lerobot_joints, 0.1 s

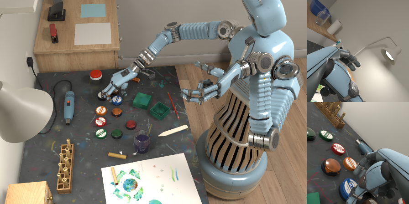R joints 34 64 -22 105 35 -60 45, 636 -314 42, 3 0 -100, 100 -9 3, 64, tips 16 49 128, 25 129 127, 7 129 127, -9 63 72, -20 60 63. L joints 74 43 1 129 30 -102 124, 583 135 507, 58 -82 -6, -81 -58 10, 108, tips 16 -23 126, 26 -155 127, 6 -155 127, -9 -63 72, -21 -61 63. Torso joints 276. Camera 1113 693 1216, -38 -56 -74, -84 53 4
{"right_j1.pos": 34.2, "right_j2.pos": 63.5, "right_j3.pos": -21.5, "right_j4.pos": 105.0, "right_j5.pos": 34.7, "right_j6.pos": -60.0, "right_j7.pos": 45.3, "right_grip.pos": 59, "right_thumb_x.pos": 16.3, "right_thumb_y.pos": 49.0, "right_thumb_z.pos": 127.8, "right_index_x.pos": 25.5, "right_index_y.pos": 129.2, "right_index_z.pos": 127.4, "right_middle_x.pos": 6.6, "right_middle_y.pos": 129.0, "right_middle_z.pos": 127.2, "right_ring_x.pos": -9.4, "right_ring_y.pos": 63.0, "right_ring_z.pos": 71.9, "right_little_x.pos": -20.4, "right_little_y.pos": 60.3, "right_little_z.pos": 63.1, "left_j1.pos": 73.8, "left_j2.pos": 43.3, "left_j3.pos": 1.3, "left_j4.pos": 128.8, "left_j5.pos": 30.2, "left_j6.pos": -101.8, "left_j7.pos": 124.3, "left_grip.pos": 100, "left_thumb_x.pos": 16.1, "left_thumb_y.pos": -22.9, "left_thumb_z.pos": 126.4, "left_index_x.pos": 25.8, "left_index_y.pos": -155.2, "left_index_z.pos": 127.3, "left_middle_x.pos": 6.5, "left_middle_y.pos": -155.1, "left_middle_z.pos": 127.3, "left_ring_x.pos": -9.1, "left_ring_y.pos": -62.9, "left_ring_z.pos": 72.4, "left_little_x.pos": -20.6, "left_little_y.pos": -60.5, "left_little_z.pos": 62.9, "t1.pos": 276.5}

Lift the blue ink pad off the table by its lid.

{"right_j1.pos": 33.3, "right_j2.pos": 62.3, "right_j3.pos": -22.1, "right_j4.pos": 104.0, "right_j5.pos": 32.8, "right_j6.pos": -58.5, "right_j7.pos": 45.5, "right_grip.pos": 59, "right_thumb_x.pos": 16.4, "right_thumb_y.pos": 49.0, "right_thumb_z.pos": 127.8, "right_index_x.pos": 25.1, "right_index_y.pos": 129.3, "right_index_z.pos": 127.4, "right_middle_x.pos": 7.4, "right_middle_y.pos": 129.5, "right_middle_z.pos": 127.2, "right_ring_x.pos": -10.1, "right_ring_y.pos": 63.2, "right_ring_z.pos": 71.8, "right_little_x.pos": -19.4, "right_little_y.pos": 60.5, "right_little_z.pos": 63.1, "left_j1.pos": 73.8, "left_j2.pos": 43.3, "left_j3.pos": 1.3, "left_j4.pos": 128.8, "left_j5.pos": 30.2, "left_j6.pos": -101.8, "left_j7.pos": 124.3, "left_grip.pos": 100, "left_thumb_x.pos": 16.1, "left_thumb_y.pos": -22.9, "left_thumb_z.pos": 126.3, "left_index_x.pos": 25.9, "left_index_y.pos": -155.2, "left_index_z.pos": 127.3, "left_middle_x.pos": 6.5, "left_middle_y.pos": -155.1, "left_middle_z.pos": 127.3, "left_ring_x.pos": -9.3, "left_ring_y.pos": -62.8, "left_ring_z.pos": 72.2, "left_little_x.pos": -20.2, "left_little_y.pos": -60.5, "left_little_z.pos": 62.9, "t1.pos": 276.5}
